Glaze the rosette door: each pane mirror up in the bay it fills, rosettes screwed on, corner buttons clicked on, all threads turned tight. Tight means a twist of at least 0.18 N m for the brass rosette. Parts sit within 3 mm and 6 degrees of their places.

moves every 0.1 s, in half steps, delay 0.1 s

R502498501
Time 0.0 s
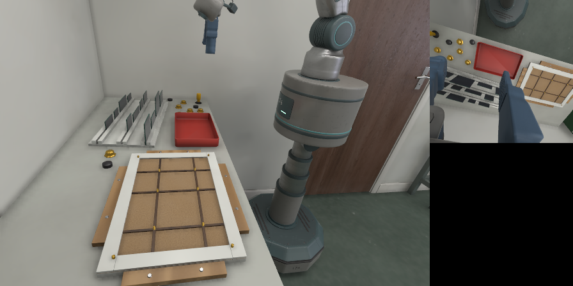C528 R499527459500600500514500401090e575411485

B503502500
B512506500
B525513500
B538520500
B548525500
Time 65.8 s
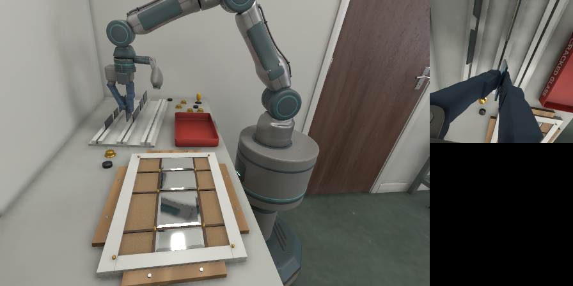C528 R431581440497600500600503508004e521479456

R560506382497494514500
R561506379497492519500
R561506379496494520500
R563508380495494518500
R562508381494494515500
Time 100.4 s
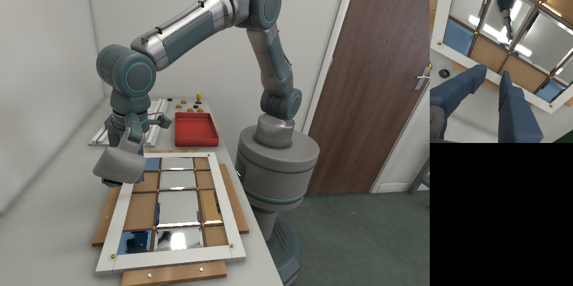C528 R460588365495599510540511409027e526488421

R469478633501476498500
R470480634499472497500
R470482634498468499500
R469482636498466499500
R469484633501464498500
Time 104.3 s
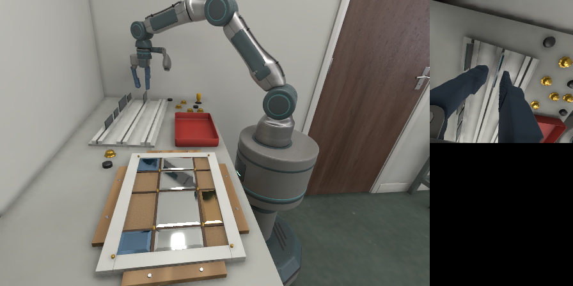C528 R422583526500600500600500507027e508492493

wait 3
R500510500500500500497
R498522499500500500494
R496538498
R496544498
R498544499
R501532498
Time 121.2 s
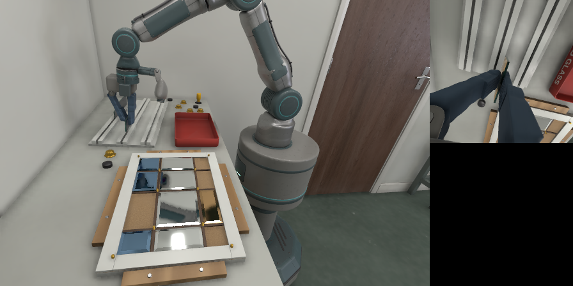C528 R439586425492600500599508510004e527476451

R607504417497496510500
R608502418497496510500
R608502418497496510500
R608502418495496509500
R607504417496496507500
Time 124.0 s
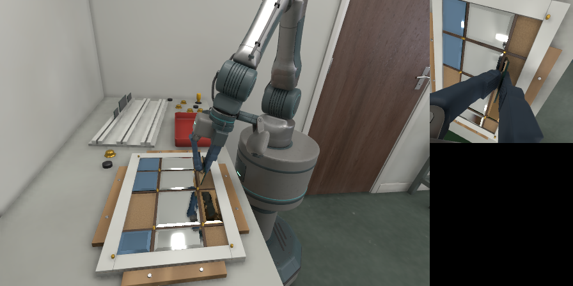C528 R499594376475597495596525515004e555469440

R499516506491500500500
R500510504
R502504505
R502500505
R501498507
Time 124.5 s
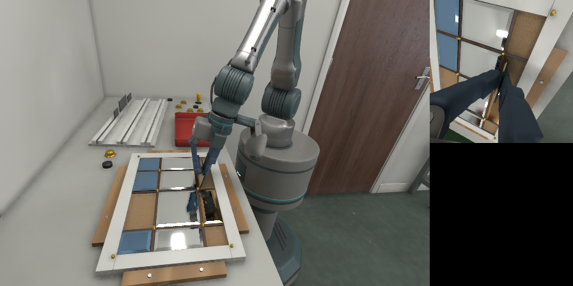C528 R499597377475596491596526514004e554469440

R501498507
R502500505504500500500
R502502505511500501500
R503502504511500501500
R501502503506500501516
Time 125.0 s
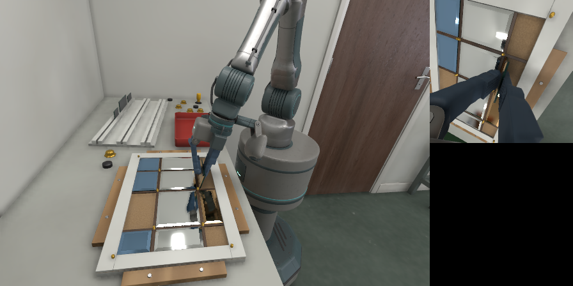C528 R499598377475597496595526515004e554470438

R501500503
hold
hold
R504496502500500500512
R510494503498500499500
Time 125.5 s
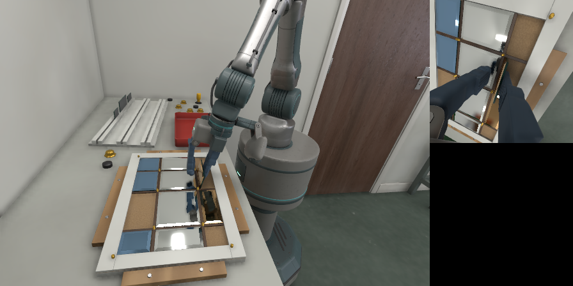C528 R499598378475597496595526515034e554470438

R519494503499500497500
R524494506501500494500
R525496504502500492500
R522498505500500491500
R520500504500500491500
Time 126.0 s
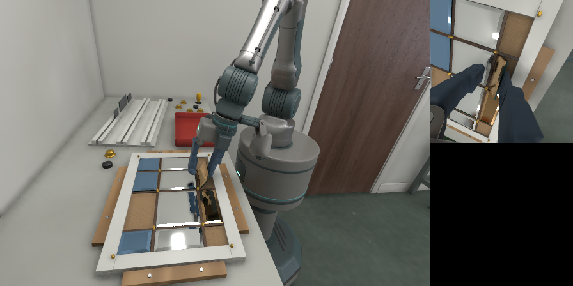C528 R504597378479598497597521515034e555469439

R516504504500500491500
R512508502502500492500
R510506503501500494500
R510500503500500496500
R509496505
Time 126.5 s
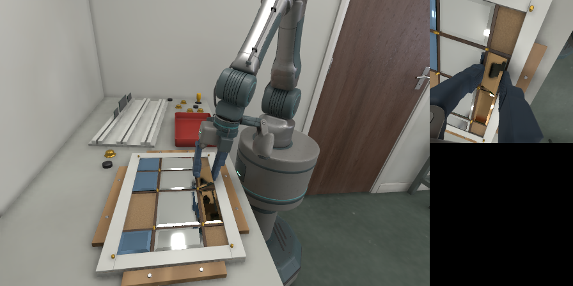C528 R507599378485599498598515515034e554470438

R509496505501500498500
R510496503
R510494503
hold
hold
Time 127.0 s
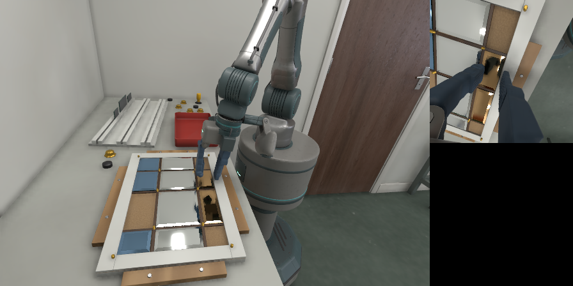C528 R509598379486599498598514516034e555469439

hold
R496486507
R487474516500500500497
R461468538498502499497
R434470562
R412470582501502498496
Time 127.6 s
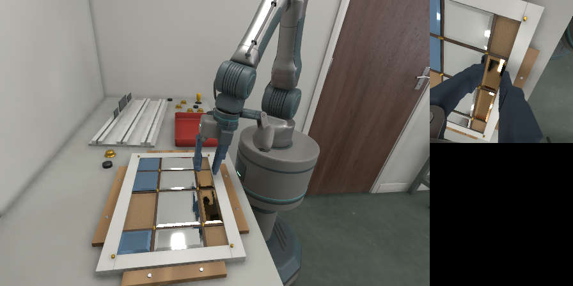C528 R504594384487599498598513515034e555468444

R401468590501502498500
R397468594503502499500
R397470597503502499497
R397474597504502497500
R396478598502504496500
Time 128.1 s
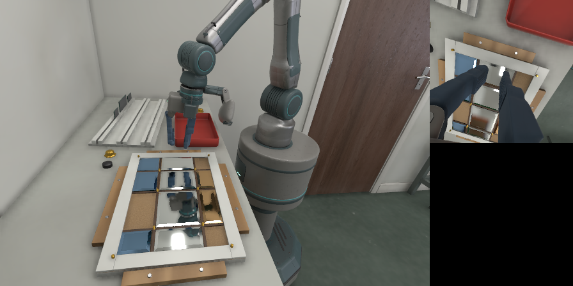C528 R479587406490599498598511514027e549468452

R395482598502504496500
R395482598502504496500
R395484598504504497500
R395486598504504497500
R396488596504502497500
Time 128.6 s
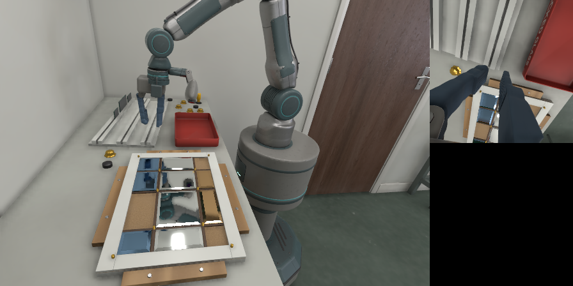C528 R453583430494600498599506511027e534472456

R396490596502502496500
R396494596502502496500
R395496598502504496500
R395500598
R396502596503502499500
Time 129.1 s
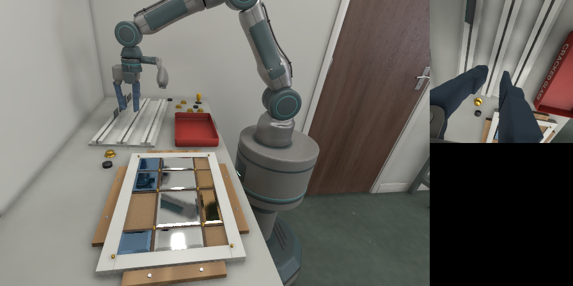C528 R427581454499600499600501509027e514483463

R404506589503502499500
R415510577503502499500
R445518550
R473524524
R494516506
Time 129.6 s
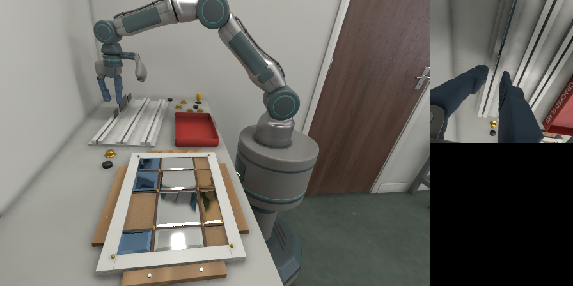C528 R407584472501600499600500508027e500495469

R498506499
hold
hold
hold
hold
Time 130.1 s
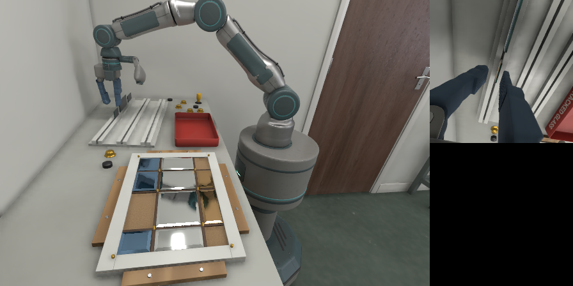C528 R406587473500600500600500507027e499496470

hold
R504496497
hold
hold
R503498499
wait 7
R501510498500500500497
R499522497500500500494
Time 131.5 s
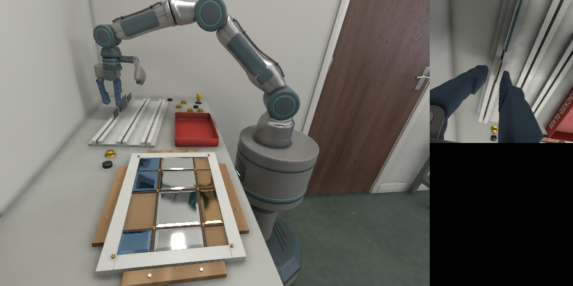C528 R406587473500600500600500507026e499496470

R499538497
R497544496
R498544499
R498532499
R500518500
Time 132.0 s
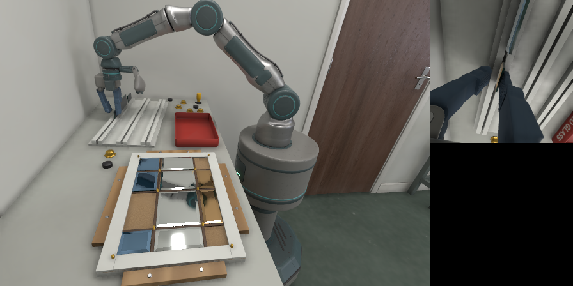C528 R405597472500600500600500507021e495500469

R503508499500500500479
hold
hold
hold
hold
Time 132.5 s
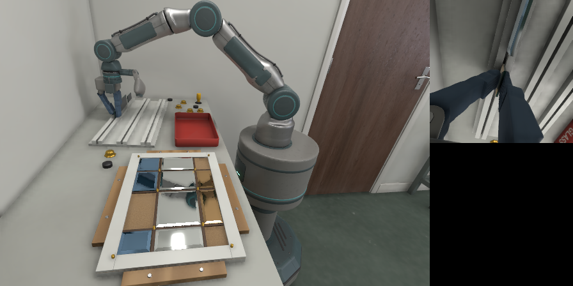C528 R405599472500600500600500508004e495500470

hold
R503496499
R503486499
R503474499
R503460499
R503456499
R503454499
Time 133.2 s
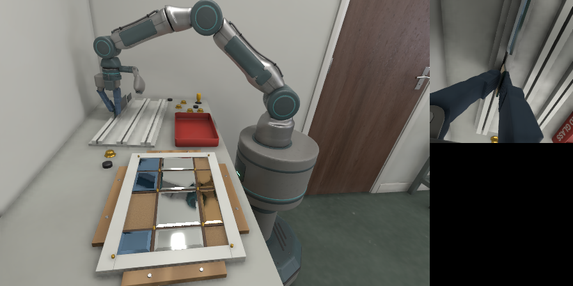C528 R405595472500600500600500508004e496499469

R504456497
R508462489
R520470477
R539482449501500503500
R557492424500498504500
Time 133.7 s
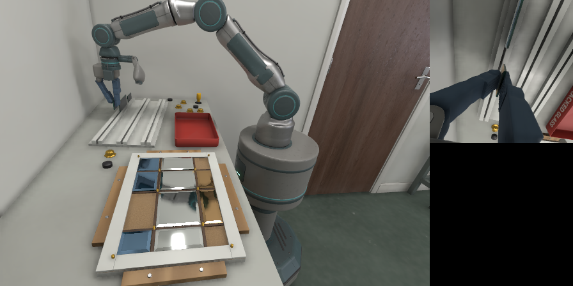C528 R408585469500600500600500507004e501493467

R572498400
R579500393498498504500
R583502390
R583502390498498504500
R583500390498498504500
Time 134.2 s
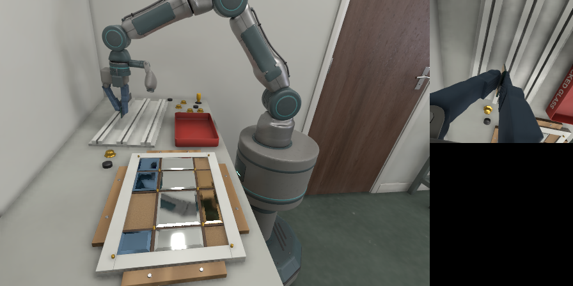C528 R426585444496600500600504509004e516482457

R583500390497498505500
R583500390497498505500
R583502390499498506500
R581502389499498506500
R581500389496498507500
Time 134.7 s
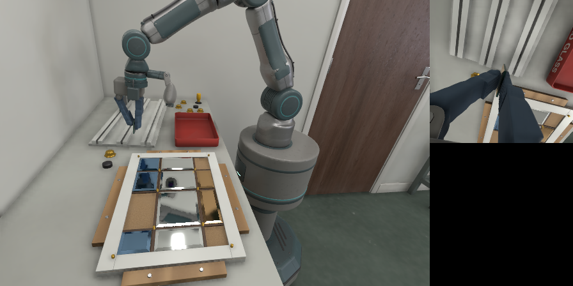C528 R445586416490600500599510510004e530475448

R580500391496496507500
R582500392496496507500
R580500391499496506500
R580500391497498505500
R580500391497498505500
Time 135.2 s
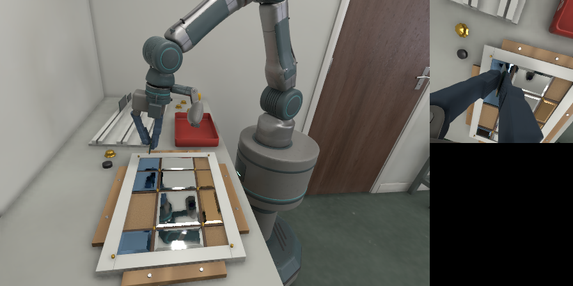C528 R465587389483599499598517513004e540473439

R582502392497498505500
R582500392497498505500
R582500392497498505500
R582500392497498505500
R582502392498498504500
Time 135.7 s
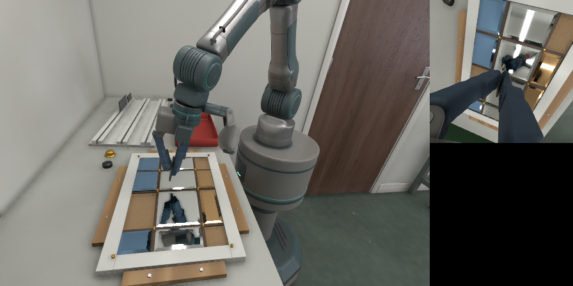C528 R485588361478598498597522514004e547475428

R581500389498498504500
R579502393498498504500
R571506407
R559512425497498501500
R534520455497498501500
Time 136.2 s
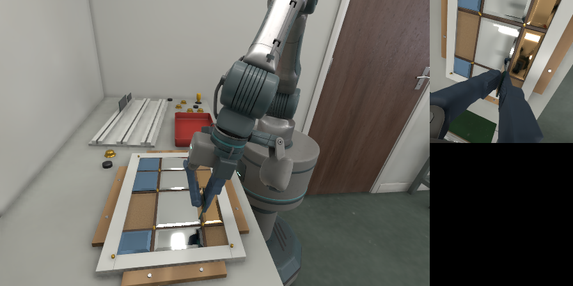C528 R504589335475597497596525515004e552482413

R515526481
R504518497
hold
hold
hold
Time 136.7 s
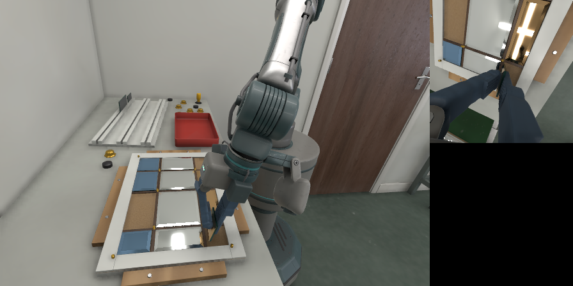C528 R507594330475597496595526515004e552483410

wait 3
R500496504
R499496506
hold
R503498504
hold
hold
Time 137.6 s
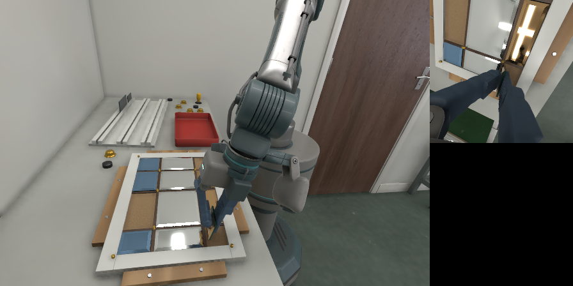C528 R506594331475597496595526515004e552483411

hold
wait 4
R502506501510500503500
R501516498518500505500
R502520496514500503500
R501512498506500501500
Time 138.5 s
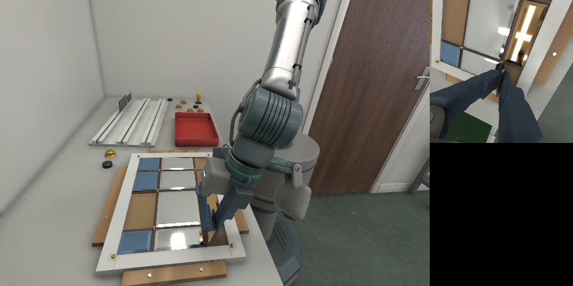C528 R507597330473596504595526517004e552487406

R502504501
R503500499
R502498496
R502496496498500499500
R503498499489500499500
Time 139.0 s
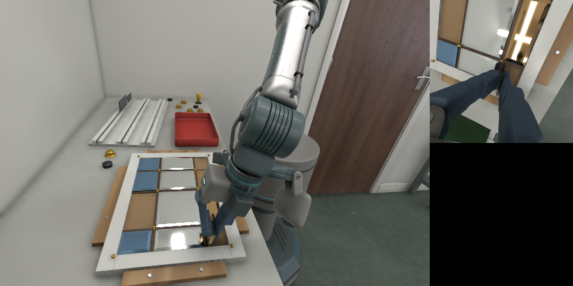C528 R507598330473596505595526517004e551488405

R503500499481500497500
R501500503485500499500
R501500503494500499516
hold
hold
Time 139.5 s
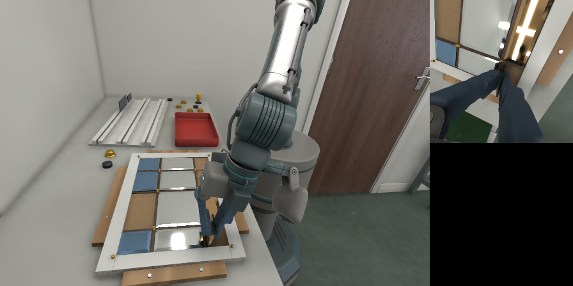C528 R507598330474597496595526515006e551485408

hold
hold
hold
R503496504500500500512
R509494505
R518492505500500496500
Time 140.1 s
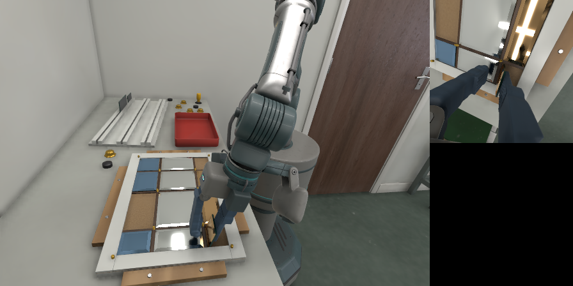C528 R507598330475597496595526515034e551485408

R524492506501500494500
R524494506502500492500
R524496506502500492500
R520498504500500491500
R516504504500500491500
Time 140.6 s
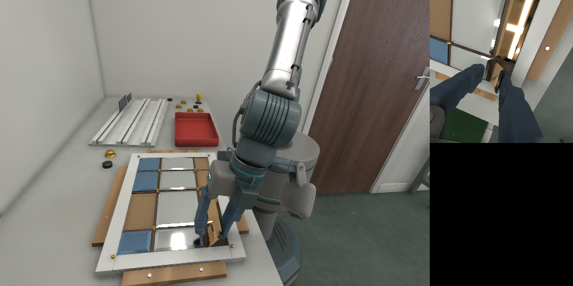C528 R512598331480598497597520515034e552484409

R511506504500500491500
R511504504501500494500
R509500505500500496500
R509498505
R507496504
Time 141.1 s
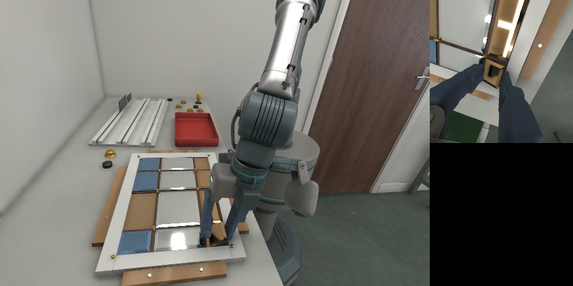C528 R515599331486599498598515515034e552485409

R510494503
R510494503
R508494502
hold
hold
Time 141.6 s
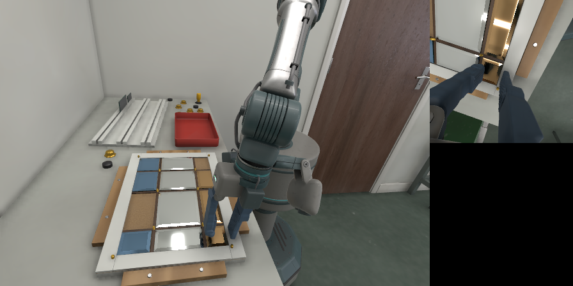C528 R516598331486599498598514515034e553484409

hold
R498486508
R490476518
R472472544
R452476572501502498497
R436476597
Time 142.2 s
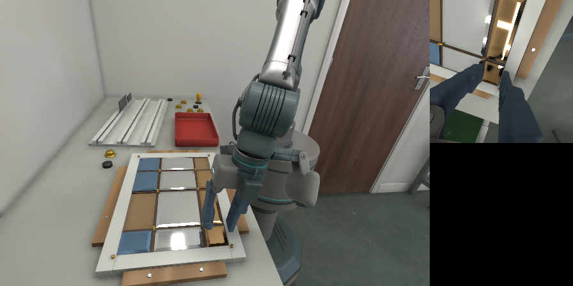C528 R513595337486599498598514515034e551480416

R429474609501502498496
R426472615501500498500
R426474615
R425474612503502499500
R424476614503502499497
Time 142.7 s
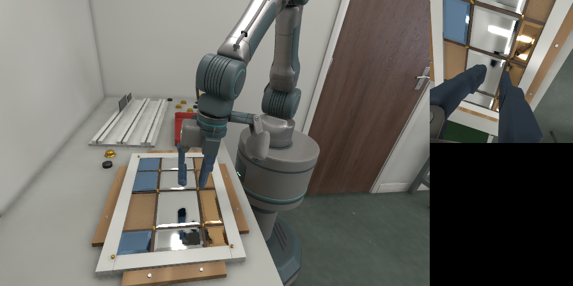C528 R495589364488599497598512515030e548473433

R424476614503502499500
R425478616501502498500
R424480614502502496500
R424484616
R423486613504502497500
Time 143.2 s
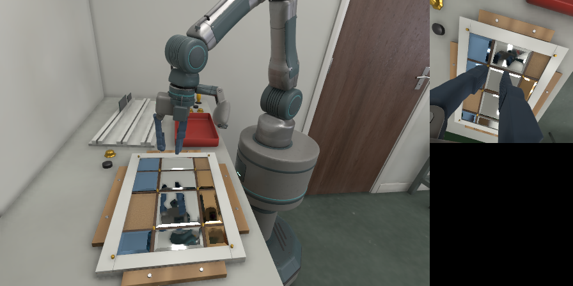C528 R476584392491600498599509513027e545470445

R424484616503504499500
R424484616503504499500
R424486616504502497500
R424486616502502496500
R422486615502502496500
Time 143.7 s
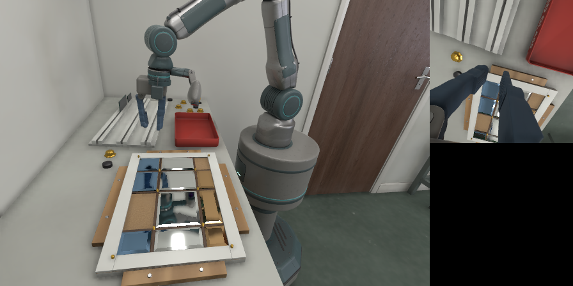C528 R457581420494600499599506512027e538471454

R424486616
R424488616504502497500
R424490616504504497500
R422494615
R422496615503502499500
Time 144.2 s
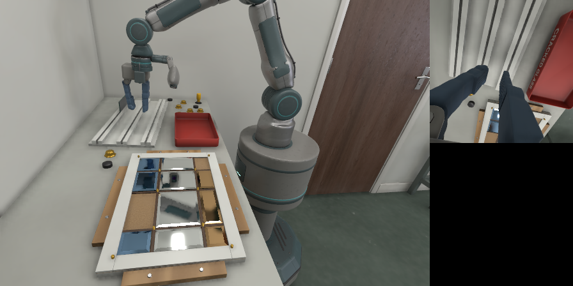C528 R438578449497600499600503509027e525476462

R422496615
R422498615503502499500
R422498615
R423500613503502499500
R424500611
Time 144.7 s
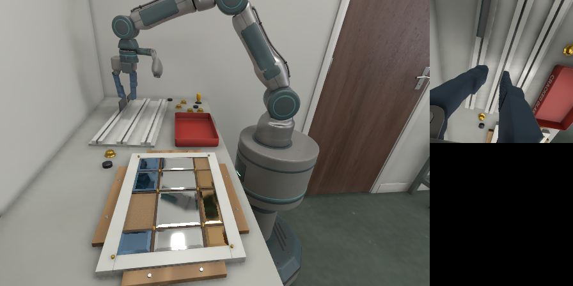C528 R419578477499600499600501508027e509487473

R430502603
R441504588500500500500
R462514557
R481522526
R495516504
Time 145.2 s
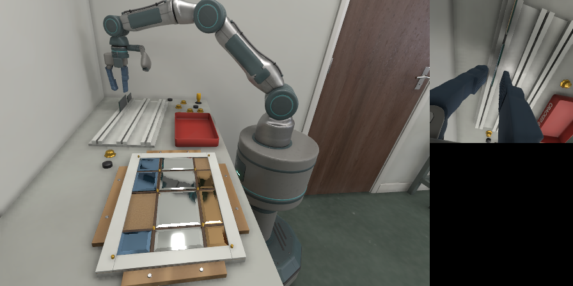C528 R405581499500600499600500508027e497500482

R501504498
R504498497502502501500
hold
hold
R501498498
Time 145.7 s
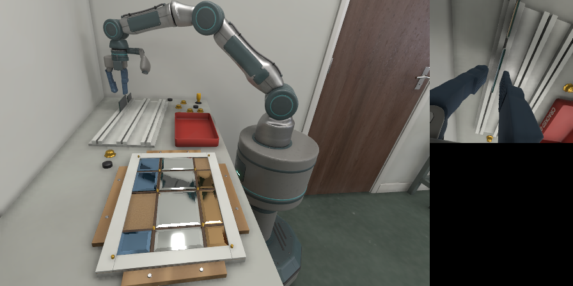C528 R405582499500600500600500507027e497500482

hold
hold
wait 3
R502510496500500500497
R500524496500498500494
R498540495
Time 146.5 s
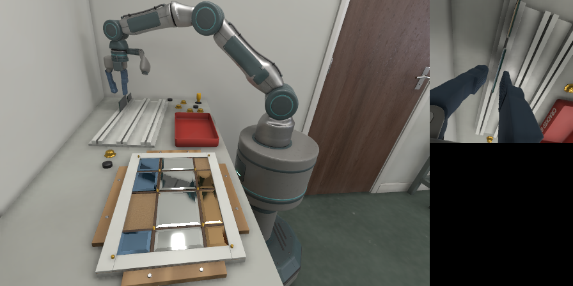C528 R404585499500600500600500507021e496501482

R497544496
R497542496
R499532497
R501520498
R503508499502500501479
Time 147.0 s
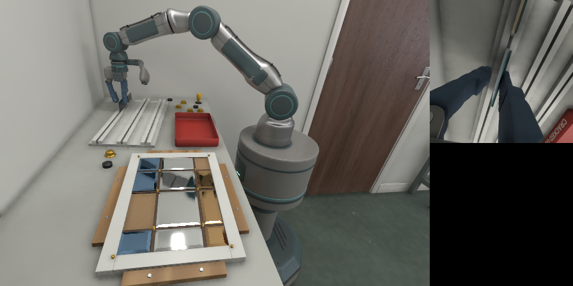C528 R403594498500600500600500508021e494503482

hold
R501496498500500500500
hold
hold
hold
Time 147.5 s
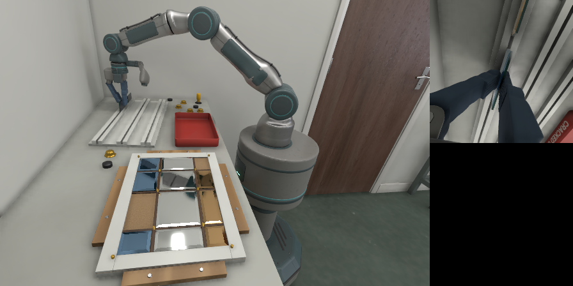C528 R403595499500600500600500508004e494504482

R503494499
R503484499
R504472497
R504462497
R504456497
R503454499
